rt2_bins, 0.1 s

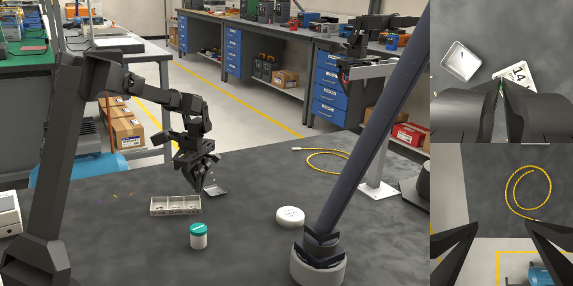R 394 -469 198, -4 1 -100, -1 100 1, 66. L 322 102 45, -4 1 -100, -63 78 3, 2. Camera -417 434 513, 82 -42 -40, -46 -89 1

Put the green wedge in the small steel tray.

0 128 128 128 128 128 128 0 133 119 130 129 127 141 250
